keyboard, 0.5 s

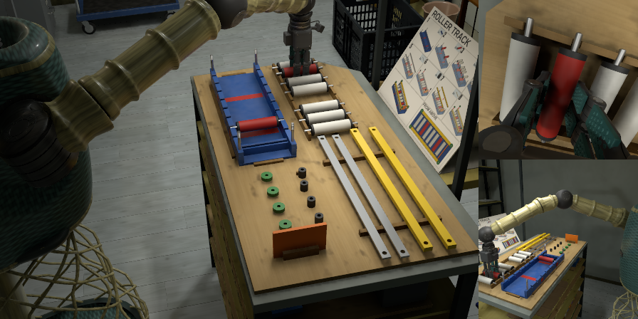R 144 944 1740, -1 100 0, 20 0 -98, 31. Base. Camera 989, -3 60 80, 100 5 0

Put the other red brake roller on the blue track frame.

> a28 r42 s19 x31
